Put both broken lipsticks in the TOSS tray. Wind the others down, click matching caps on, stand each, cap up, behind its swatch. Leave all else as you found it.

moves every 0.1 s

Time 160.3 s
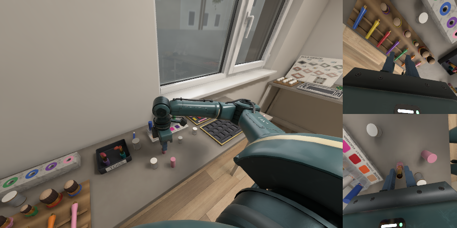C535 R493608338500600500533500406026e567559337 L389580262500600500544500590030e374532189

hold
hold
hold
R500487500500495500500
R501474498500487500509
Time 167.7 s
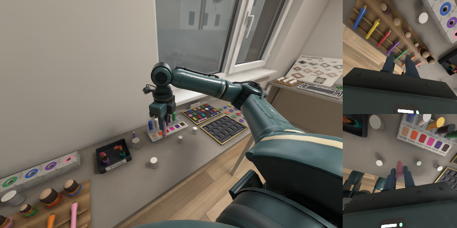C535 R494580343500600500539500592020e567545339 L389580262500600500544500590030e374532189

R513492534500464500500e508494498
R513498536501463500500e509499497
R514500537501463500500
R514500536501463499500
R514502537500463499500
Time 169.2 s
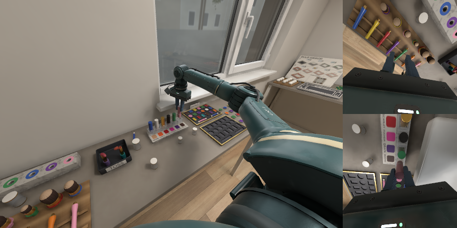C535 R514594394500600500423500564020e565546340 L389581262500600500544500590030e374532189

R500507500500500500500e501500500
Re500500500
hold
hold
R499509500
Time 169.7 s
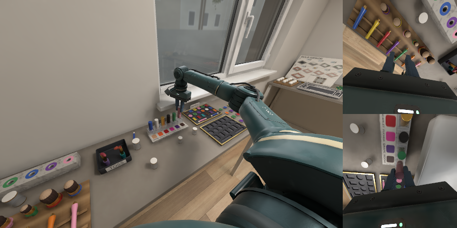C535 R514595394500600500423500564020e565547340 L389581262500600500544500590030e374532189

R499517500
R500521500
R500518500
R500512500
R499506500
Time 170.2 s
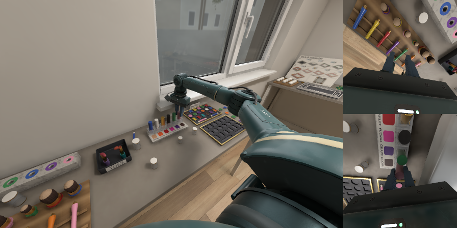C535 R514603394500600500423500564020e565550339 L389581262500600500544500590030e374532189

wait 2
R500503500
R500501500
hold
R500500500500500500510
hold
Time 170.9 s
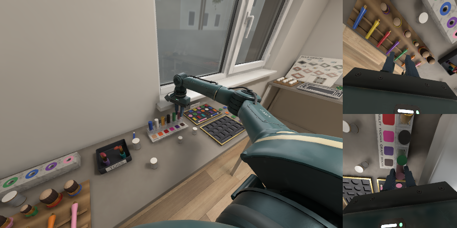C535 R514603394500600500423500564028e565550339 L389581262500600500544500590030e374532189

hold
hold
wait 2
R501483498
R503467495
R509459486
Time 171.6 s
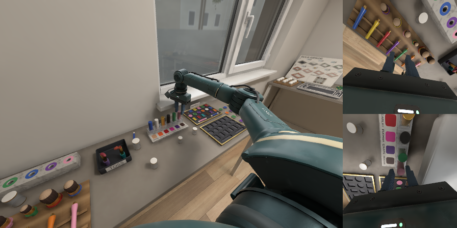C535 R514596393500600500423500564030e566548339 L389581262500600500544500590030e374532189

R515462476
R520466468e533487489
R522471464
R522476466
R518481472
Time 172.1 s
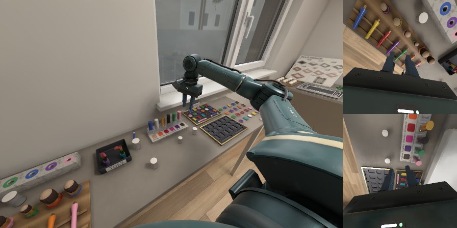C535 R524579377500600501423500564030e582542333 L389581262500600500544500590030e374532189

R511490483
hold
R500500499
hold
hold
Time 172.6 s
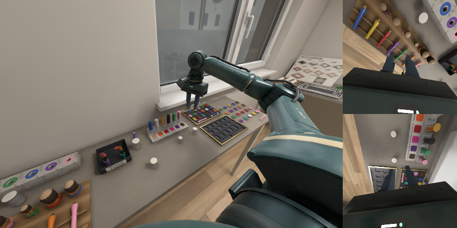C535 R527576372500600500423500564030e586542331 L389581262500600500544500590030e374532189

hold
hold
hold
hold
hold
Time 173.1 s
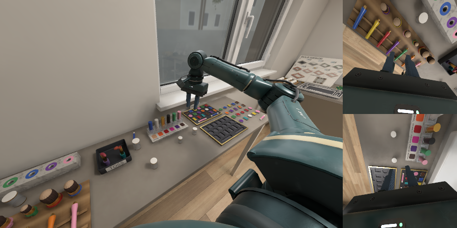C535 R527576373500600500423500564030e586542331 L389581262500600500544500590030e374532189

done
